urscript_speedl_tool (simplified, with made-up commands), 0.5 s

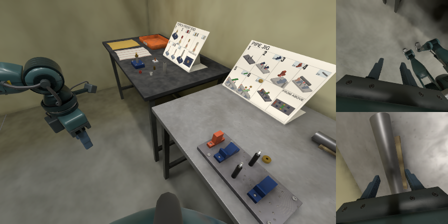R 681 468 317, 30 94 16, -81 34 -47, 68. L -254 350 273, 0 100 0, 76 0 -65, 46. Base. Head 0 41. Camera 1335, 0 66 75, 100 0 0

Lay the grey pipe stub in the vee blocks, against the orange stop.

right: speedl(in_tool([0.001, 0.003, 0.014, 0.00, 0.00, 0.00]), a=5)
right: rq_move(190)
left: speedl(in_tool([0.000, 0.000, 0.000, 0.00, 0.00, 0.00]), a=5)
left: rq_move(149)
set_base([0.000, 0.000, 0.000])
set_head([0.00, 0.00])
